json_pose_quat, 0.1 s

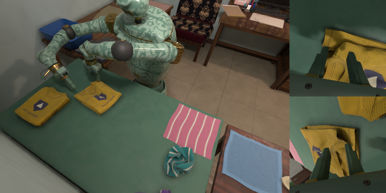R 573 -148 837, -9 67 -73, 9 -73 -68, 28. L 422 -121 829, 1 0 -100, -13 99 0, 35. Base. Camera 793 593 1541, -50 -40 -77, -66 75 3
{"right": {"position": [0.573, -0.148, 0.837], "rotation": [0.364, -0.929, -0.061, 0.026], "gripper": 0.028}, "left": {"position": [0.422, -0.121, 0.829], "rotation": [0.003, -0.065, 0.998, 0.002], "gripper": 0.035}, "base": [0.000, 0.000, 0.000]}

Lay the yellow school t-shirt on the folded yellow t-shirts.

{"right": {"position": [0.574, -0.145, 0.838]}, "left": {"position": [0.422, -0.118, 0.830], "rotation": [0.003, -0.067, 0.998, 0.002]}, "base": [0.000, 0.000, -0.002]}
